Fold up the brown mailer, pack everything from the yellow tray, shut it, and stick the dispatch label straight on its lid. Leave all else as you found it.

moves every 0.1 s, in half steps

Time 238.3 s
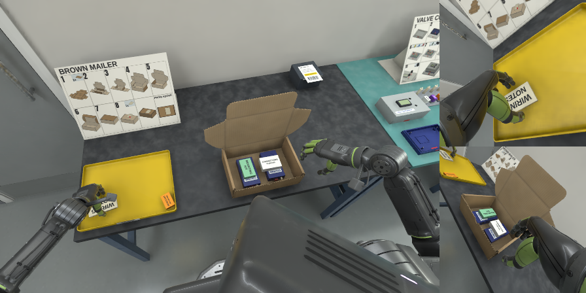C557 R568669342483598513430479568056t515511625i521582626m504582625r487582621l473585609e629661263 L387703322500600499540499408068t515495624i524412625m506412625r490460566l479461560e379630229

hold
hold
L500498500
hold
L500502500
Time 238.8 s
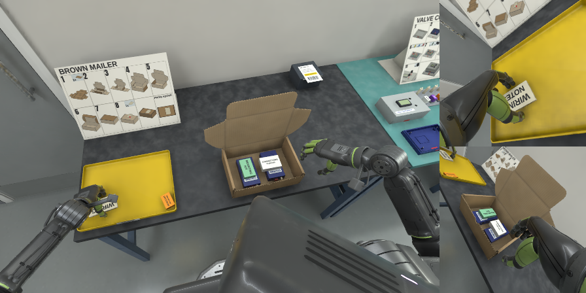C557 R568669342483598513430479568056t515511625i521582626m504582625r487582621l473585609e629661263 L387704322500600500540500408068t515495624i524412625m506412625r490460566l479461560e380630229

L502506500
L502508498
L502512498
hold
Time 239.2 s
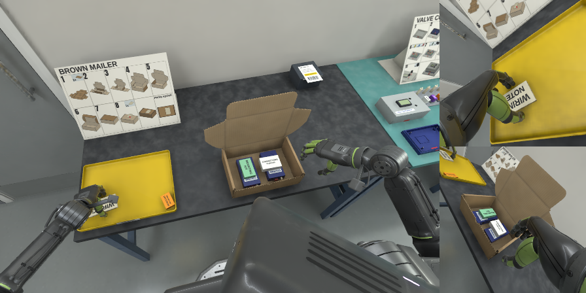C557 R569668342483598513430478568056t515511625i521582626m504582625r487582621l473585609e629661263 L387705323500600501540501408067t515495624i524413625m506413625r490460566l479461560e380631229

Lm501499501
hold
Li500499500
Lt500497500i500503500m500502501
Lt500494500i500506500m500505500
hold
Lt500494500i500506500
Lm500505500
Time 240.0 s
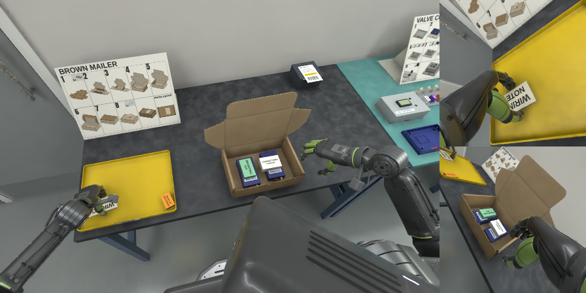C557 R569669342483598513430478568056t515511625i521582626m504582625r487582621l473585609e629661263 L387705323500600501540501408061t515492624i524416625m506417625r490460566l479461560e380631229

Lt500494500
Li500505500m500505500
Lt500495500m500504500
Lt500495500i500506500m500504500
Lt500498500i500501500m500500501
Lt500494500i499502500m500502500r500500499l500500499
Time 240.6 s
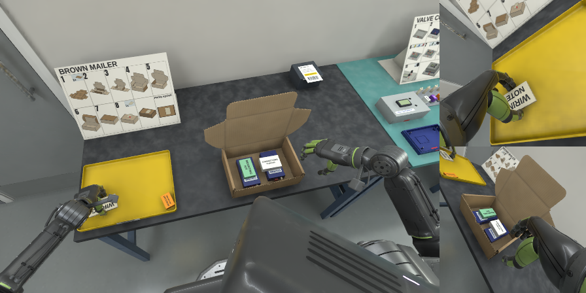C557 R569669342483598513430478568056t515511625i521582626m504582625r487582621l473585609e629661263 L387705323500600501540501408055t515490624i524418625m506422625r490460566l479461560e380631229

Lt500493500r500500497l500500497
Li500503500
Li500503500r500500497l501500497
Lm500503500r500500497
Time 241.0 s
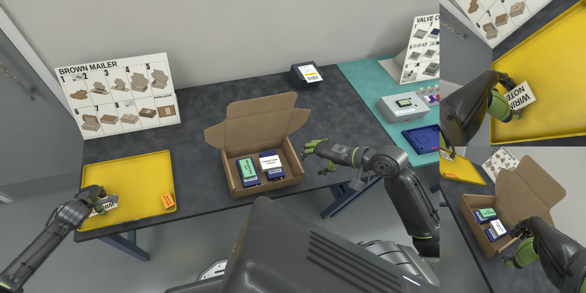C557 R569669342483598513430478568056t515511625i521582626m504582625r487582621l473585609e629661263 L387705323500600501540501408054t515489624i524418625m506421625r490460562l479461556e380631229

hold
L498500500500500500500r500499498l500499498
L500500498
L501498496498500498500i500502500m500504499
L503490495i500502500r499499499l500499499
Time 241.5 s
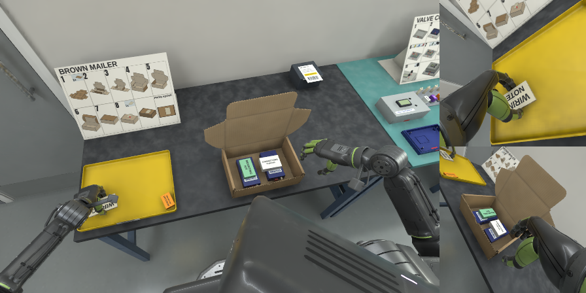C557 R568669342483598513430479568056t515511625i521582626m504582625r487582621l473585609e629661263 L387704323500600500539500408052t515488624i524420625m506421625r491459560l479460554e380631229

L502480498m500505499
L500468500t500494499
L500462498
L502472498
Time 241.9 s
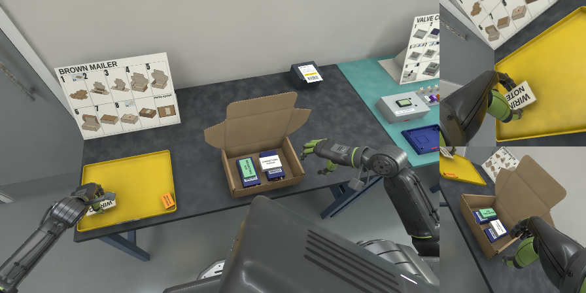C557 R568669342483598513430479568056t515511625i521582626m504582625r487582621l473585609e629661263 L387699322500600500539500408052t515488624i524421625m506421625r490458559l478459553e379628228

L502486500
hold
L500498500
hold
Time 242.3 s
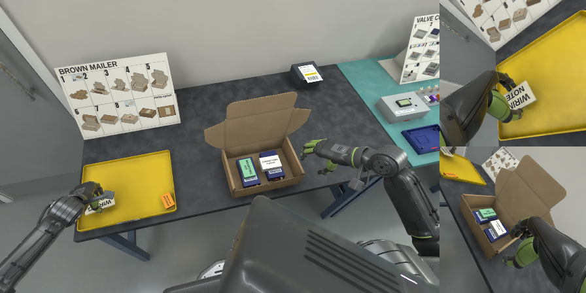C557 R568669342483598513430479568056t515511625i521582626m504582625r487582621l473585609e629661263 L387698322501600500540499408052t515488624i524421625m506421625r490458559l478459553e379628228

L508472501500504500500
L519436503500510500500
L543436505500526500500
L573464510500544500500
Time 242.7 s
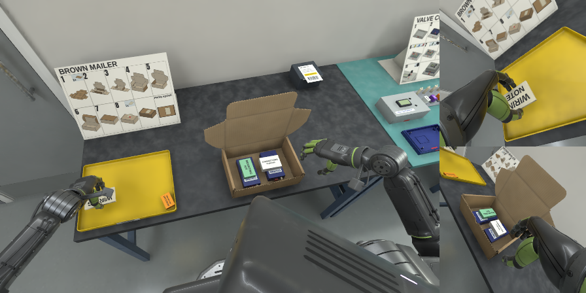C557 R568669342483598513430479568056t515511625i521582626m504582625r487582621l473585609e629661263 L394688323500600500526500404052t515488624i524421625m506421625r490458559l478459553e379625227

L589484514500552500500
L592488515500556500500
L591490513500556498500
L591490513500556498500
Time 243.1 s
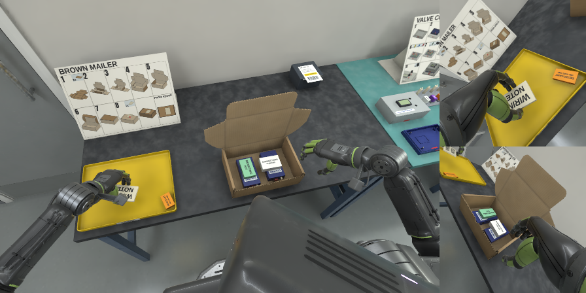C557 R568669342483598513430479568056t515511625i521582626m504582625r487582621l473585609e629661263 L414685327500600499486499401052t515488624i524421625m506421625r490458559l478459553e379629232

L591490513500556498500
L591488513500554500500
L591488513500556500500
L591488513500556498500
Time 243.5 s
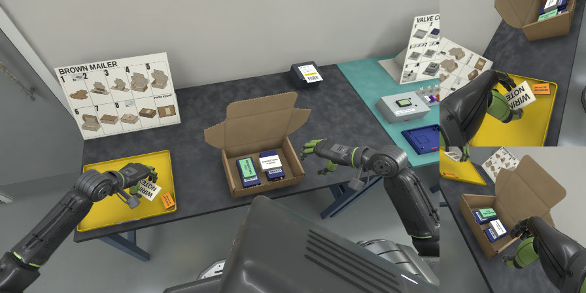C557 R569669342483598513430479568056t515511625i521582626m504582625r487582621l473585609e629661263 L433683330499600499447499415052t515488624i524421625m506421625r490458559l478459553e382637243

L590488516502554498500e521526567
L592488515502556498500e526522575
L589488514500556500500
L591488511500554500500
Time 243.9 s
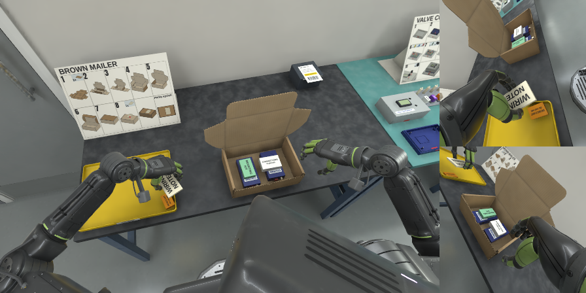C557 R569669342483598513430479568056t515511625i521582626m504582625r487582621l473585609e629661263 L453681334499600500417499444052t515488624i524421625m506421625r490458559l478459553e387642259

L591488513500554500500
L591488513500552498500
L596490519500540498500
L601494524502522500500
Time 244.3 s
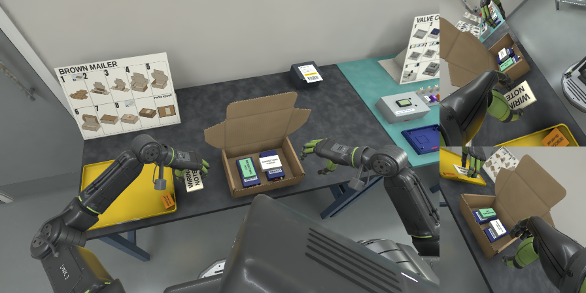C557 R569669342483598513430479568056t515511625i521582626m504582625r487582621l473585609e629661263 L473680338500600499403500474052t515488624i524421625m506421625r490458559l478459553e399646277

L608496529502510500500
L610498530
L611500532
L611500534
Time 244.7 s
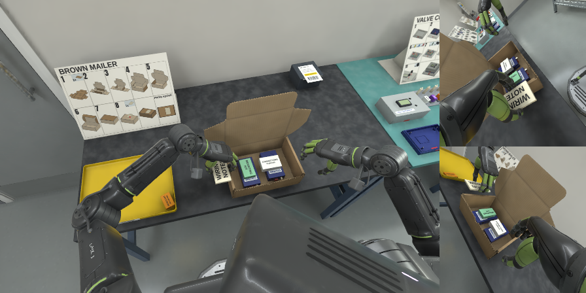C557 R569669342483598513430479568056t515511625i521582626m504582625r487582621l473585609e629661263 L498680345500600500403499477052t515488624i524421625m506421625r490458559l478459553e416648292

L607500537e590490556
L605502537
L584516531
L554534521
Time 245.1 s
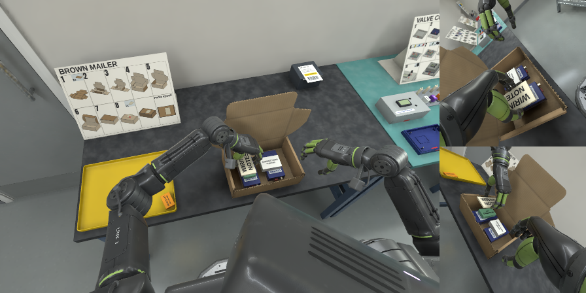C557 R569669342483598513430479568056t515511625i521582626m504582625r487582621l473585609e629660263 L517682352499600499403499477052t515488624i524421625m506421625r490458559l478459553e435646302

L524546512
L505550505
L496544501
L497534496
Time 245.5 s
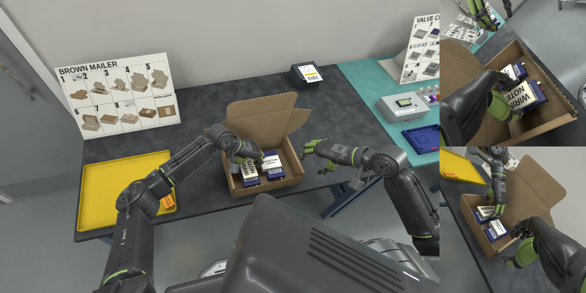C557 R569669342483598513430479568056t515511625i521582626m504582625r487582621l473585609e629661263 L520693354500600500403500476052t515488624i524421625m506421625r490458559l478459553e439651302

L500518498
hold
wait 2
Lt500494500
L497498496t500497500m500502500
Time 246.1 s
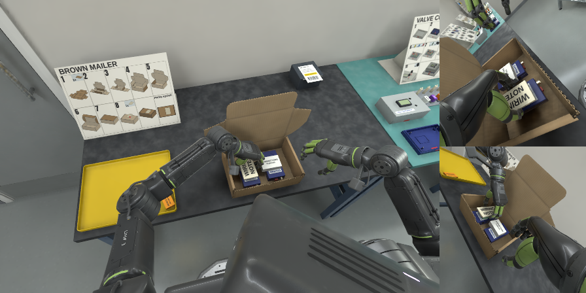C557 R569669342483598513430479568056t515511625i521582626m504582625r487582621l473585609e629661263 L520694354500600500403500476052t515489624i524421625m506422625r490458559l478459553e440652301

Lt500501500i500499500m500499500
L497488496t500502500i500497500m500497500
L493450493t500504500i500495500m500495500
L480412489t500508500i500492500m500491500r500500502l500500502
L445420475t500505500i500493500l501502503
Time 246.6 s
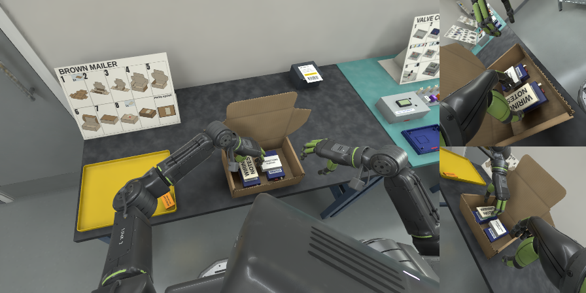C557 R569669342483598513430478568056t515511625i521582626m504582625r487582621l473585609e629661263 L518685353500600500403500476063t515493624i524415625m506416625r490458559l478459554e437648302

L408450460l500502503e415484476
L387476454r500500502l500501504e400492458
L379484453
L379496457r500500502
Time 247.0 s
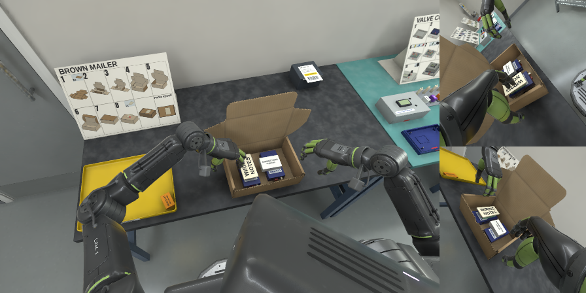C557 R568669342483598513430479568056t515511625i521582626m504582625r487582621l473585609e629661263 L497678344500600501403500476069t515496624i524411625m506412625r490459562l478461558e417646293

L376502460r500500502l501500501
L376508460498498498500r500500502
L375512458501492496500
L381522453504478489500r500501501
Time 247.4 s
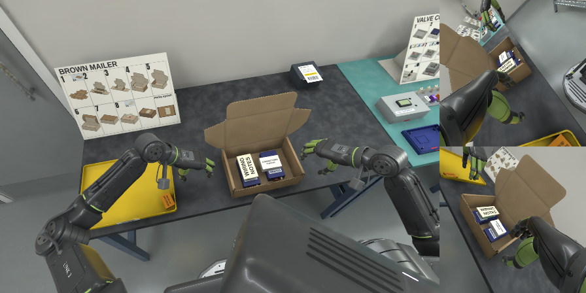C557 R569669342483598513430478568056t515511625i521582626m504582625r487582621l473585609e629661263 L471679336502600502404502474069t515496624i524411625m506411625r490459564l479461559e398646276

L381532445507466483500r500501501
L385536440511460478500
L387538442513458478500e442452343
L389538441511458478500r500500501
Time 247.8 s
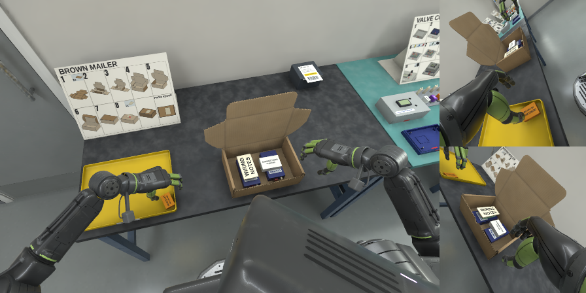C557 R568669342483598513430478568056t515511625i521582626m504582625r487582621l473585609e629661263 L446686325515598511416519449070t515496624i524411625m506411625r490460565l479461559e383641243

L396536446511460480500
L434522468506474489500
L476508490
hold
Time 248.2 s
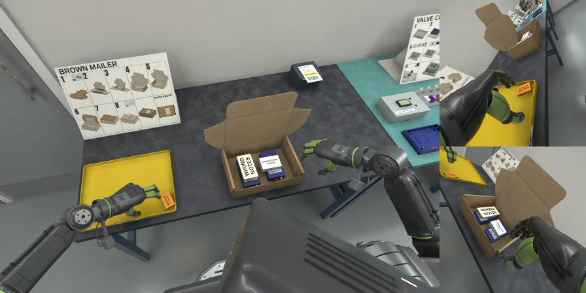C557 R568668341483598513430478568056t515511625i521582626m504582625r487582621l473585609e629661263 L432691318521596520430529435070t515496624i524411625m506411625r490460566l479461559e380631227

L502498502500500500500
hold
hold
hold
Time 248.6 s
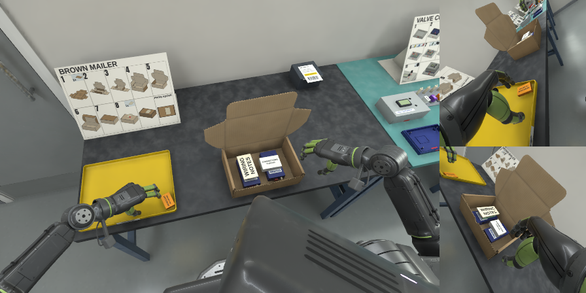C557 R569669342483598513430479568056t515511625i521582626m504582625r487582621l473585609e629661263 L432691318521596520430529435070t515496624i524411625m506411625r490460566l479461559e380631227

Lt516492502i501491499m500496501r500500501
Lt544467495i501476494m500483501r500500517l500502505
Lt555443478i502462485m499460495r496474548l497493528
Lt535427460i502463480m498451485r493422545l487459544
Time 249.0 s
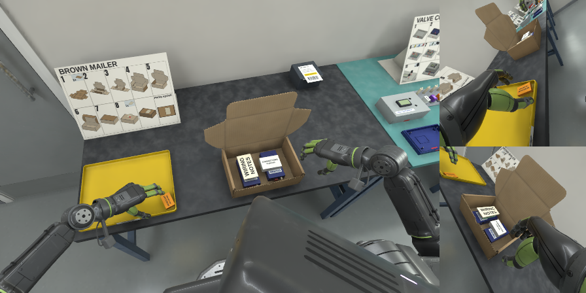C557 R568669342483598513430479568056t515511625i521582626m504582625r487582621l473585609e629661263 L432691318521596520430529435063t560466619i525386619m506390626r490458591l481462570e380631227

Lt498432456i501472480m498462482r493403513l477425524
Lt484457471m499483488r497427482l484430498
Lt487482488i500495495m500491491r500478488l494466488
Lt493496500i501503503m500503502r500497498l499490492
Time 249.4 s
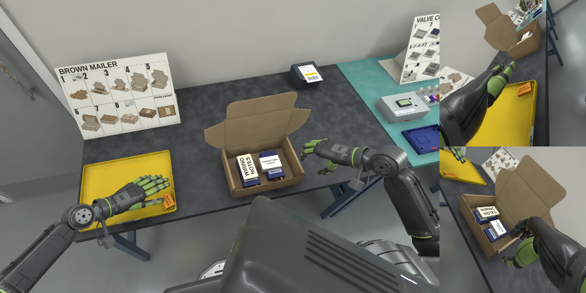C557 R568669342483598513430479568056t515511625i521582626m504582625r487582621l473585609e629661263 L432691318521596520430529435029t561399575i526359599m504353608r483361603l459386593e380631227

Lt494506509i502512511m500549519r501523514l500505503
Lt489514515i502523518m501597499r505576508l508539513
Lt480519515i502520514m501593456r507596469l517573492
Lt476515510i501513507m500552443r505566443l517566460
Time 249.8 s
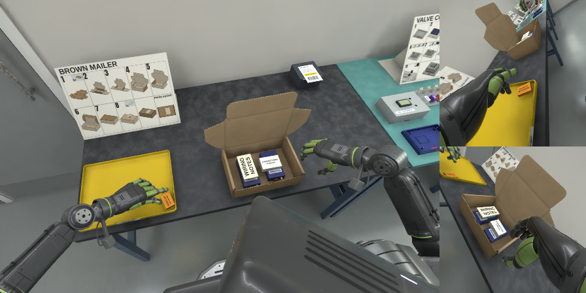C557 R569669342483598513430479568056t515511625i521582626m504582625r487582621l473585609e629661263 L432691318521596520430529435000t552415593i529380617m505448604r488442610l461432603e380631227

Lt480506502i501506503r502522452l517531452
Lt488506500i500504502m500501489l505504472
Lt492505499m500500493r500500495l499500492
L500504500i499505502m500499495r500499496l500499497
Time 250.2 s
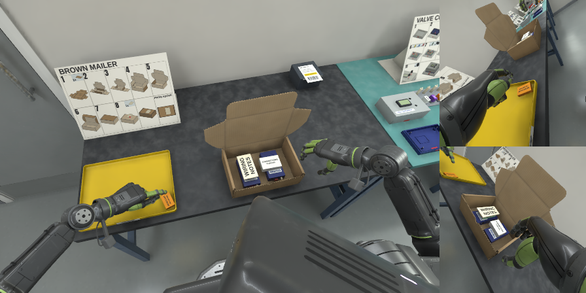C557 R568669342483598513430479568056t515511625i521582626m504582625r487582621l473585609e629661263 L432691318521596520430529435000t534411595i529387620m505460567r490463562l478463556e380631227

L498534502t499510500
L499564504t499504499
L499562504t499503500r500500499
L498544502
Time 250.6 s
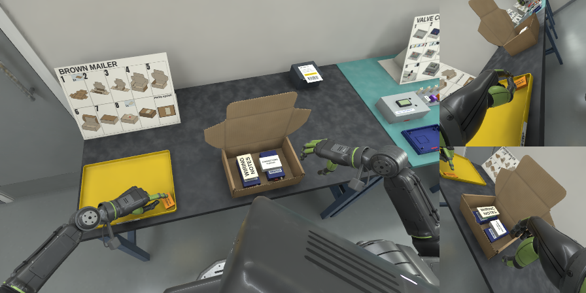C557 R568669342483598513430479568056t515511625i521582626m504582625r487582621l473585609e629661263 L432702319521596520430529435000t533421594i528390621m505460564r490463559l478462554e381638229

L500532500
L502526498
L502516498
L500504498
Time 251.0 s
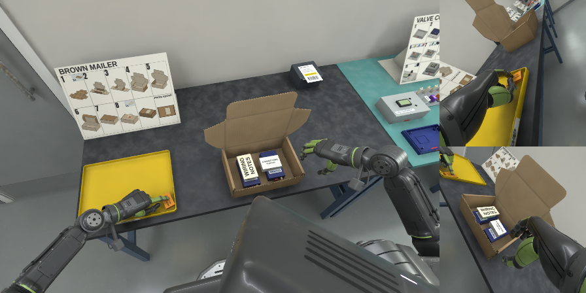C557 R569669342483598513430479568056t515511625i521582626m504582625r487582621l473585609e629661263 L432708319521596520430529435000t533422594i528390621m505460564r490463559l478462554e383641229

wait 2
Li501500500
L500500500
L502502500
Li500501501
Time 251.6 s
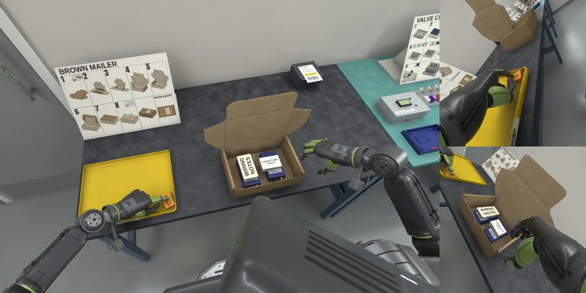C557 R568669342483598513430479568056t515511625i521582626m504582625r487582621l473585609e629661263 L432708319521596520430529435000t533422594i529389621m505460564r490463559l478462554e383641229

L502502500
Li500502501
Li500501500
hold
Li500502501
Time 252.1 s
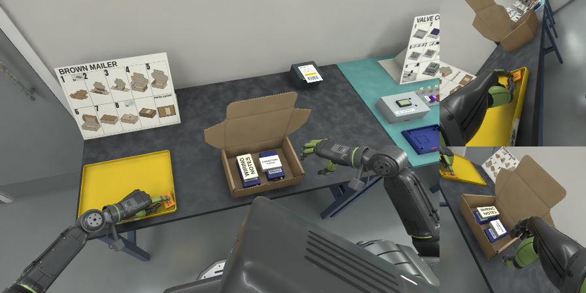C557 R569669342483598513430479568056t515511625i521582626m504582625r487582621l473585609e629661263 L432708319521596520430529435000t533422594i529389621m505460564r490463559l478462554e383642229

L498502498
L491502497
L484502499
L480500499i500502501
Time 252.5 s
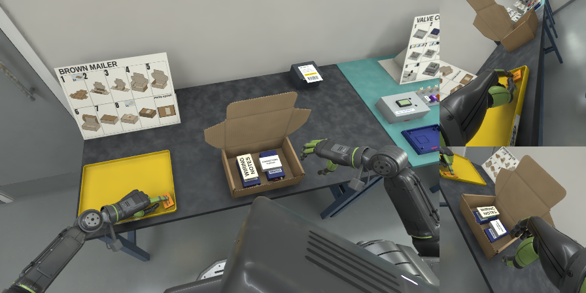C557 R569669342483598513430478568056t515511625i521582626m504582625r487582621l473585609e629661263 L430708319522596520430529435000t533422594i530388621m505460564r490463559l478462554e383642229

L477500498i499503501
L477500498i499503501
L475500498
L477502498i499504501
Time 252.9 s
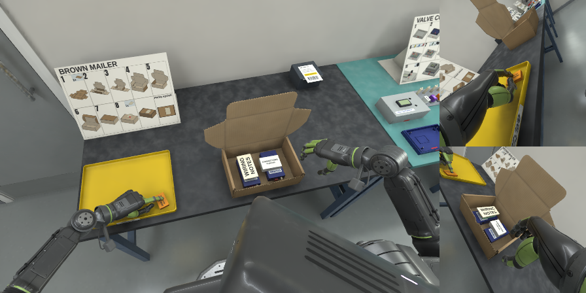C557 R569669342483598513430479568056t515511625i521582626m504582625r487582621l473585609e629661263 L425708319521596520430529435000t533422594i529388621m505460564r490463559l478462554e382641228

L482496499i499505501
L494470503497502505500i499506502
L511444508493506507500
L534436519488512516500i500499500
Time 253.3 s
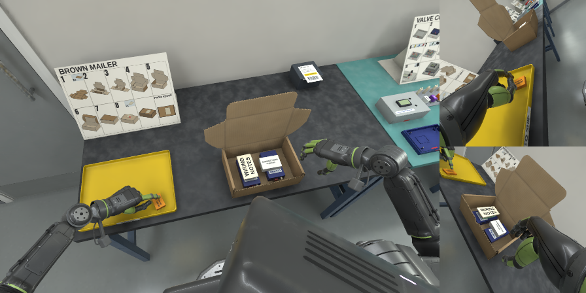C557 R568669342483598513430479568056t515511625i521582626m504582625r487582621l473585609e629661263 L425701320518597516427524436000t533422594i528393622m505460564r490463559l478462554e381638229

L551442526482518523500i500497499
L558446531478520528500
L556450529480520528500
L534466519487512518500
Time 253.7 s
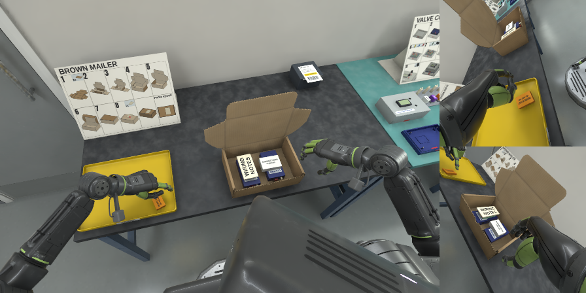C557 R569669342483598513430479568056t515511625i521582626m504582625r487582621l473585609e629661263 L437690326501600501416501446000t533422594i528391621m505460564r490463559l478462554e383641244

L511486506
hold
hold
hold
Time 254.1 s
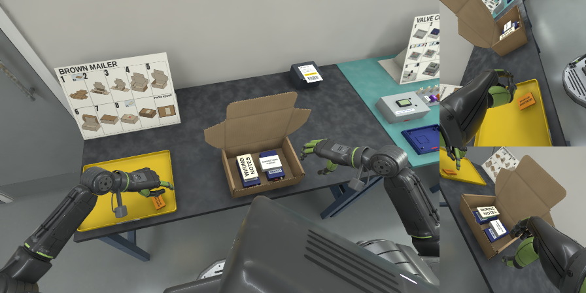C557 R568669342483598513430479568056t515511625i521582626m504582625r487582621l473585609e629661263 L437690326499600499416499446000t533422594i528391621m505460564r490463559l478462554e384642247

hold
Lt500502502
Lt499515515i499501501m500502512
Lt493547531i497502502m500490541r500499501l500500501
Lt488573527i496504502m500459556r500499503l501500503
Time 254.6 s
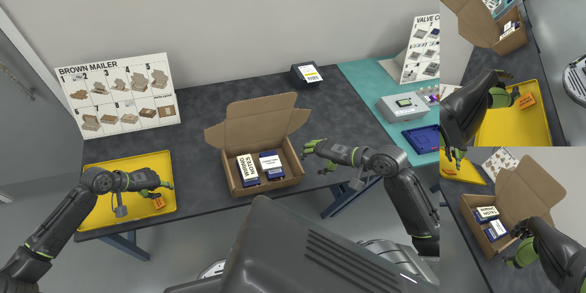C557 R569669342483598513430479568056t515511625i521582626m504582625r487582621l473585609e629661263 L437690326500600499416499446012t529452620i526392623m505458594r490462560l478462555e384642247

Lt486564514i497503502m502436544r500498506
Lt488546498i498502501m501446518
Ll500500501
Lt497510497m500490499l500500501
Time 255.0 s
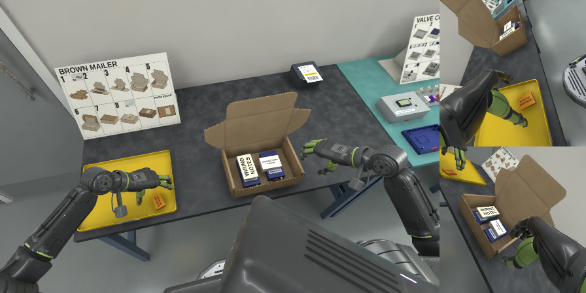C557 R569669342483598513430479568056t515511625i521582626m504582625r487582621l473585609e629661263 L437690326500600499416499446096t515510624i524395624m506396625r490461565l478462558e384642247

Lt499504499r500499501
Ll501499501
hold
Lt500499500i500501500m500502500l500499501
L501504496500502500500t500488501i500516501m500512500
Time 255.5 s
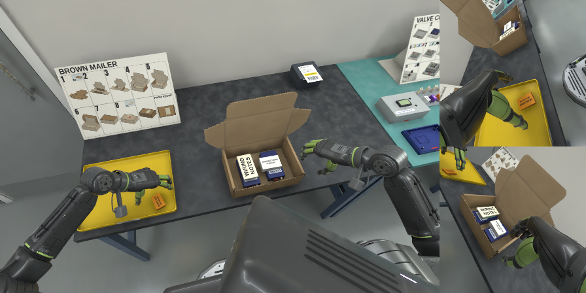C557 R569669342483598513430479568056t515511625i521582626m504582625r487582621l473585609e629661263 L437690326500600499416499447096t515511623i524396624m506395625r490460566l479461559e384642247

L501514494500504500500t500488501i500516501m500512500
L501522494500504500500t500486500i500513500m500512500
L501526494502506500500t500487500i500511500m500512500
L501534494t500493500i500506500m500512500
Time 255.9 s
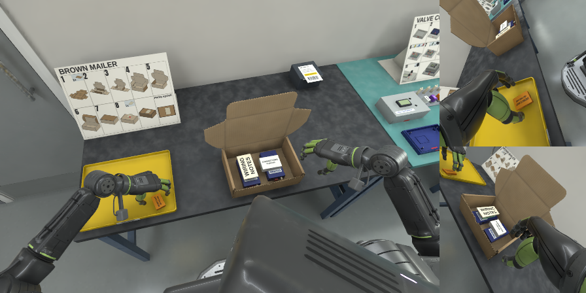C557 R569669342483598513430479568056t515511625i521582626m504582625r487582621l473585609e629661263 L437695325500600500414500450064t515493624i524416625m506413625r490460566l478461559e384643247

L501544496500502500500t500493500i500505500m500505500
L500544498t500499500i500501500
L500536498t500494500i500503500m500501500r500500499l501500499
L500524498t500500501i500500501m500501500r500500501l501500500e502502500
